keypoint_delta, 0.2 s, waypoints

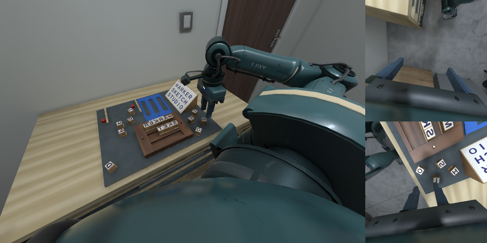R 91 311 361, 0 100 1, -31 -1 95, 36. L -529 288 -170, -1 100 1, 48 2 -88, 110. Base. Head -46 46. Camera 435, 0 72 70, 100 0 0

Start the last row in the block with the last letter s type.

R467530530514500508485500494 L500500500 B500500500 E501500
